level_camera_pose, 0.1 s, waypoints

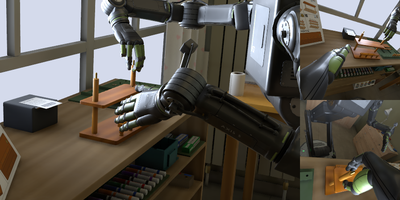R -36 298 1516, 4 100 -5, 54 -7 -84, 25, tips 15 27 124, 23 66 126, 7 67 125, -10 40 66, -22 39 59. L 50 311 1045, 35 57 74, 92 -7 -38, 28, tips 56 -104 74, 26 -141 100, 4 -153 102, -18 -145 97, -40 -123 85. Base. Camera 469, 2 26 97, 100 -6 0
R491574629504600495554493416025t500500500i500500500m500500500r500500500l500500500 L513578511535557574592493462028t500500500i500500500m500500500r500500500l500500500 B500500500

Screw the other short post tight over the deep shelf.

R491574628504600496553494415014t500504500i500494500m500495500 L512578511535557574592493461028t501501501i500497496r500500499l500500499
